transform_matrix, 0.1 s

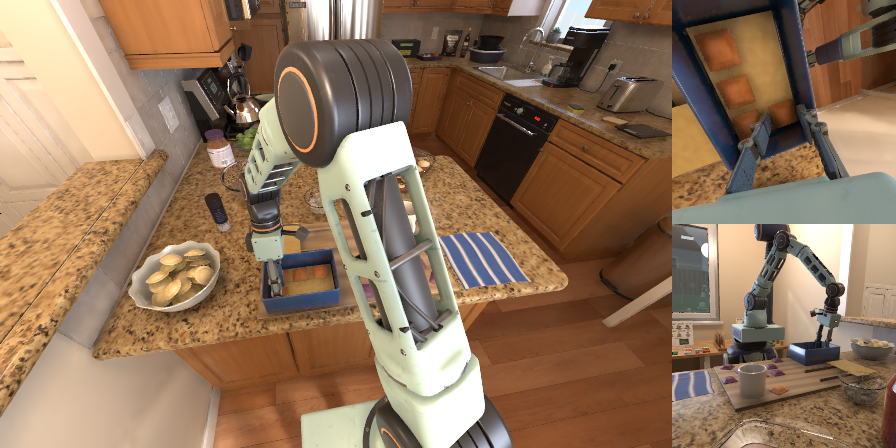R 392 210 978, -25 0 -97, -97 0 25, 47. Base. Camera 2 122 1553, 72 -12 -68, -16 -99 0
matrix: 0.000 -0.969 -0.248 0.392 -1.000 0.000 0.003 0.210 -0.003 0.248 -0.969 0.978; gripper: 0.047
base: 0.000 0.000 0.000

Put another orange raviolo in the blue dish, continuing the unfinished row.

matrix: 0.000 -0.969 -0.246 0.393 -1.000 -0.001 0.004 0.210 -0.004 0.246 -0.969 0.984
